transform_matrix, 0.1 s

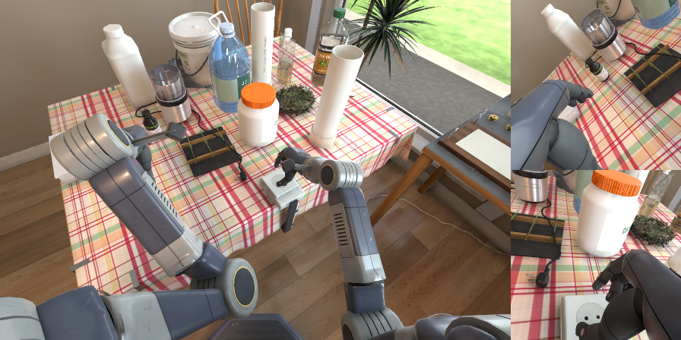R 537 -68 83, 9 42 -90, 99 8 14, 31, tips 15 12 125, 15 74 126, 6 43 74, -10 40 65, -22 39 59. L 452 237 233, 9 2 -100, -93 -34 -9, 96, tips 15 19 119, 21 -113 121, 4 -113 122, -12 -114 117, -28 -111 97. Base. Head 0 53. Camera 108 0 663, 60 0 -80, 0 -100 0
right matrix: -0.126 0.988 0.093 0.537 0.905 0.076 0.420 -0.068 0.407 0.137 -0.903 0.083; gripper: 0.031; thumb: 0.015 0.012 0.125; index: 0.015 0.074 0.126; middle: 0.006 0.043 0.074; ring: -0.010 0.040 0.065; little: -0.022 0.039 0.059
left matrix: 0.344 -0.935 0.087 0.452 -0.939 -0.343 0.024 0.237 0.008 -0.090 -0.996 0.233; gripper: 0.096; thumb: 0.015 0.019 0.119; index: 0.021 -0.113 0.121; middle: 0.004 -0.113 0.122; ring: -0.012 -0.114 0.117; little: -0.028 -0.111 0.097
base: 0.000 0.000 0.000
head: 0.000 0.921

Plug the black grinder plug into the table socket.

right matrix: -0.153 0.984 0.089 0.555 0.901 0.102 0.422 -0.020 0.406 0.145 -0.902 0.073; gripper: 0.028; thumb: 0.015 0.017 0.125; index: 0.015 0.075 0.126; ring: -0.011 0.040 0.066; little: -0.022 0.039 0.060
left matrix: 0.345 -0.935 0.087 0.451 -0.939 -0.344 0.027 0.239 0.005 -0.091 -0.996 0.233; thumb: 0.015 0.020 0.119; index: 0.021 -0.115 0.120; little: -0.028 -0.112 0.097
head: -0.001 0.920
